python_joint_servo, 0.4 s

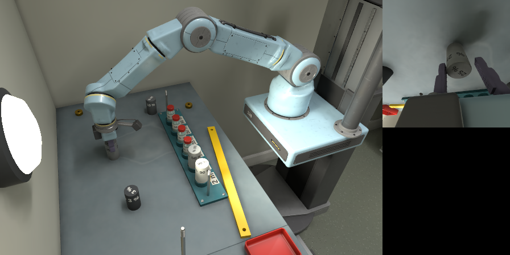R joints 2 60 0 67 -16 61 -19, 713 -26 64, 1 0 -100, 0 -100 0, 50. Torso joints 501. Camera 710 698 736, -27 -71 -65, -94 35 0
arm.servo_j([0.040, 1.050, -0.001, 1.172, -0.285, 1.065, -0.329])
arm.gripper.move(0.050)
torso.move(0.501)

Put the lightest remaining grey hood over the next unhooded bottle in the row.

arm.servo_j([0.040, 1.051, -0.001, 1.170, -0.285, 1.067, -0.329])
arm.gripper.move(0.037)
